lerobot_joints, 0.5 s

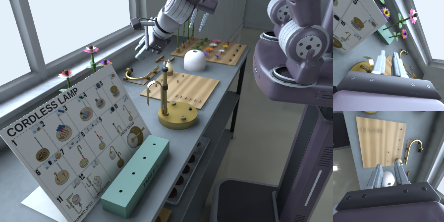R joints -2 -8 23 120 -1 28 91, 391 -187 1105, 29 0 -96, 96 3 29, 32. L joints 5 18 10 118 102 21 107, 534 144 1100, 62 -30 -72, 25 -80 55, 20. Torso joints 763. Base. Camera 263 951 1421, 18 -82 -55, -98 -22 0
{"right_j1.pos": -1.7, "right_j2.pos": -8.2, "right_j3.pos": 23.3, "right_j4.pos": 120.4, "right_j5.pos": -1.2, "right_j6.pos": 27.7, "right_j7.pos": 90.8, "right_grip.pos": 34, "left_j1.pos": 4.9, "left_j2.pos": 17.9, "left_j3.pos": 9.7, "left_j4.pos": 117.5, "left_j5.pos": 102.3, "left_j6.pos": 21.3, "left_j7.pos": 106.6, "left_grip.pos": 22, "t1.pos": 763.4, "forward.pos": 0.0, "left.pos": 0.0, "turn_left.pos": 0.0}

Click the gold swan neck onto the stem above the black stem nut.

{"right_j1.pos": -0.9, "right_j2.pos": -8.3, "right_j3.pos": 23.3, "right_j4.pos": 120.6, "right_j5.pos": -0.5, "right_j6.pos": 27.5, "right_j7.pos": 89.5, "right_grip.pos": 34, "left_j1.pos": 4.2, "left_j2.pos": 17.6, "left_j3.pos": 9.8, "left_j4.pos": 117.6, "left_j5.pos": 102.8, "left_j6.pos": 20.9, "left_j7.pos": 106.5, "left_grip.pos": 22, "t1.pos": 763.4, "forward.pos": 2.3, "left.pos": -77.0, "turn_left.pos": -5.3}
